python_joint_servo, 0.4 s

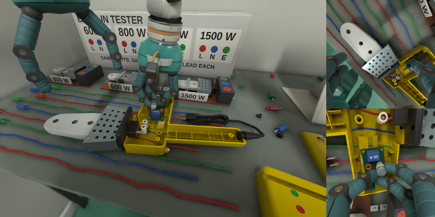R joints 106 17 -104 77 -74 52 159, 445 104 51, 2 16 -99, -12 98 16, 0, tips 0 -12 145, 12 13 147, -12 -2 142. L joints 91 74 -82 123 -86 78 31, 375 216 149, -1 0 -100, 80 -60 0, 110, tips 0 64 146, 12 -63 147, -12 -63 147. Torso joints 481. Base. Head 14 40. Camera 191 20 246, 75 18 -64, 23 -97 0
right.servo_j([1.843, 0.297, -1.820, 1.345, -1.293, 0.909, 2.776])
right.gripper.move(0.000)
right.move_thumb(0.000, -0.012, 0.145)
right.move_index(0.012, 0.013, 0.147)
right.move_middle(-0.012, -0.002, 0.142)
left.servo_j([1.580, 1.289, -1.425, 2.153, -1.496, 1.361, 0.543])
left.gripper.move(0.110)
left.move_thumb(0.000, 0.064, 0.146)
left.move_index(0.012, -0.063, 0.147)
left.move_middle(-0.012, -0.063, 0.147)
torso.move(0.481)
base.move(0.000, 0.000, 0.000)
head.move(0.237, 0.697)

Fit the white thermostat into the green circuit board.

right.servo_j([1.837, 0.291, -1.823, 1.338, -1.296, 0.905, 2.775])
right.move_thumb(0.000, 0.000, 0.140)
right.move_index(0.012, -0.007, 0.137)
right.move_middle(-0.012, -0.005, 0.141)
left.gripper.move(0.109)
left.move_thumb(0.000, 0.064, 0.145)
